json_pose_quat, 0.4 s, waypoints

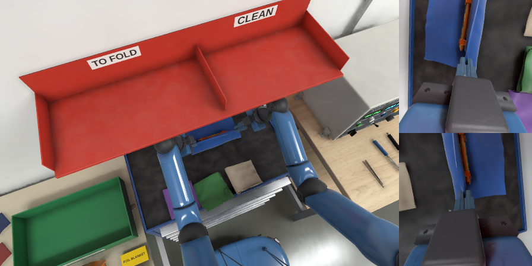R 661 -88 65, 19 48 -86, 97 4 24, 4. L 650 124 65, 23 -45 -86, -97 -4 -24, 4. Base. Camera 249 197 991, 43 -11 -90, -29 -96 -2
{"right": {"position": [0.661, -0.088, 0.065], "rotation": [0.095, -0.646, -0.715, -0.252], "gripper": 0.004}, "left": {"position": [0.650, 0.124, 0.065], "rotation": [0.080, 0.676, -0.688, 0.250], "gripper": 0.004}, "base": [0.000, 0.000, 0.000]}

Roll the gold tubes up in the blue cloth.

{"right": {"position": [0.667, -0.087, 0.064], "rotation": [0.102, -0.648, -0.714, -0.245]}, "left": {"position": [0.655, 0.124, 0.064], "rotation": [0.083, 0.679, -0.688, 0.242]}}
